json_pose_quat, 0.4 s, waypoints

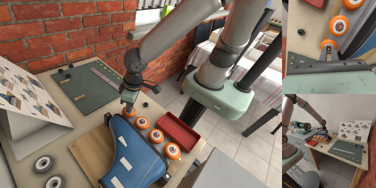R 484 -145 86, 0 0 -100, 88 48 0, 13. Base. Camera 761 102 526, -59 -43 -69, -69 71 14
{"arm": {"position": [0.484, -0.145, 0.086], "rotation": [0.001, 0.511, 0.860, 0.000], "gripper": 0.013}, "base": [0.000, 0.000, 0.000]}

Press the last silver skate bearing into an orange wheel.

{"arm": {"position": [0.484, -0.145, 0.084], "rotation": [0.001, 0.511, 0.860, -0.002]}, "base": [0.000, 0.001, 0.000]}
